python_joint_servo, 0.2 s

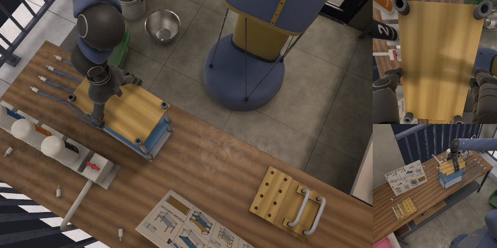R joints 135 30 -132 94 -71 35 -29, 814 -253 302, 1 0 -100, -100 8 -1, 152, tips 0 -85 178, 15 93 176, -15 93 176. Torso joints 532. Base. Camera 984 83 1112, -25 -14 -96, -47 88 0
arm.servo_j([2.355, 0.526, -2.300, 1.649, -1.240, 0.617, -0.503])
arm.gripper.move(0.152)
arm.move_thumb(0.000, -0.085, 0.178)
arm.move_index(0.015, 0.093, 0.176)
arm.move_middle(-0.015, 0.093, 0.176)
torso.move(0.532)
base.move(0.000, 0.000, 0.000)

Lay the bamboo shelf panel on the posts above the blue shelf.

arm.servo_j([2.340, 0.532, -2.296, 1.659, -1.231, 0.600, -0.493])
arm.gripper.move(0.141)
arm.move_thumb(0.000, -0.063, 0.183)
arm.move_index(0.015, 0.079, 0.181)
arm.move_middle(-0.015, 0.075, 0.183)
